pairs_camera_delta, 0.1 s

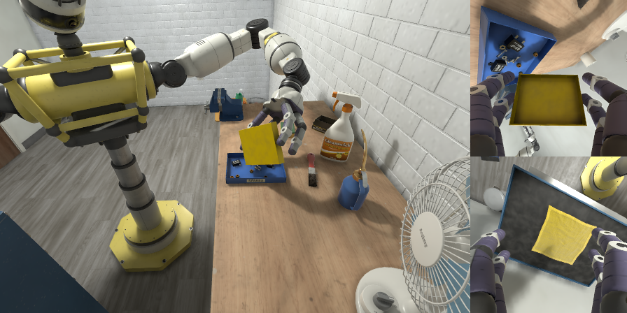R -1102 98 361, 3 79 61, 89 -30 34, 202, tips 29 -117 235, 29 116 235, -29 116 235, -29 -116 235. L 111 -35 774, -39 87 -31, 55 -5 -83, 161, tips 29 93 235, 29 -94 235, -29 -97 235, -29 96 236. Camera 573, -3 -79 -61

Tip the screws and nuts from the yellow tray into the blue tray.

R: position x=+0 y=+0 z=+0 rotation rx=-0.1 ry=+0.2 rz=-0.3 | L: position x=-12 y=-1 z=-18 rotation rx=+0.9 ry=+7.7 rz=-4.3 grip=-1 thumb thumb_x=+0 thumb_y=+0 thumb_z=+0 index index_x=+0 index_y=+0 index_z=+0 middle middle_x=+0 middle_y=+14 middle_z=+2 ring ring_x=+0 ring_y=-15 ring_z=+2
